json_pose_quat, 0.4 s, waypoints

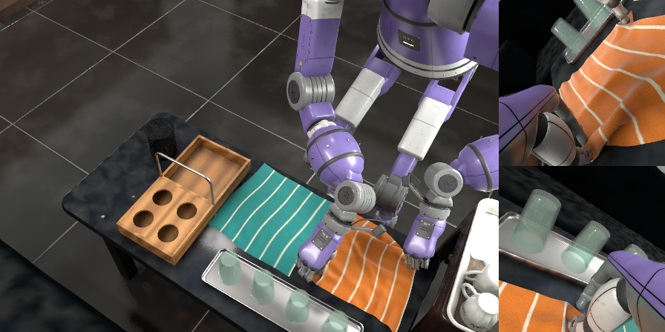R 480 76 454, 7 -1 -100, 98 -17 7, 5, tips 17 32 125, 16 61 125, 7 44 74, -10 40 66. L 305 251 451, -1 24 -97, -100 -6 -1, 0, tips 15 -38 123, 16 -57 124, 6 -44 67, -10 -41 59. Base. Camera 958 252 1485, -49 -38 -79, -61 79 0
{"right": {"position": [0.480, 0.076, 0.454], "rotation": [0.025, 0.766, 0.642, 0.025], "gripper": 0.005, "thumb": [0.017, 0.032, 0.125], "index": [0.016, 0.061, 0.125], "middle": [0.007, 0.044, 0.074], "ring": [-0.010, 0.040, 0.066]}, "left": {"position": [0.305, 0.251, 0.451], "rotation": [0.085, -0.725, 0.678, 0.086], "gripper": 0.000, "thumb": [0.015, -0.038, 0.123], "index": [0.016, -0.057, 0.124], "middle": [0.006, -0.044, 0.067], "ring": [-0.010, -0.041, 0.059]}, "base": [0.000, 0.000, 0.000]}

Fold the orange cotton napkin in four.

{"right": {"position": [0.496, 0.054, 0.451], "rotation": [0.027, 0.766, 0.642, 0.024], "gripper": 0.006, "thumb": [0.016, 0.032, 0.124], "ring": [-0.010, 0.040, 0.065]}, "left": {"position": [0.276, 0.258, 0.449], "rotation": [0.083, -0.724, 0.679, 0.089], "thumb": [0.015, -0.035, 0.124], "index": [0.015, -0.058, 0.125], "middle": [0.006, -0.044, 0.071], "ring": [-0.010, -0.041, 0.063]}}
